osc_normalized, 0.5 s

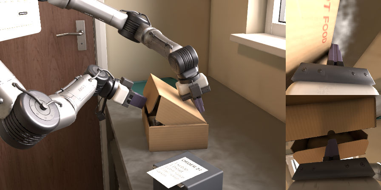R 406 177 114, 72 47 -50, -55 84 0, 0. L 587 247 85, 31 12 -94, 88 34 34, 0. Base. Camera 704 -791 466, -27 91 -31, 96 28 -2

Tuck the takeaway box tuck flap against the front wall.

[-0.001, -0.008, -0.041, -0.072, 0.106, 0.003, 1.00, -0.002, -0.004, 0.003, 0.023, -0.072, 0.001, 1.00, 0.000, 0.000, 0.000]
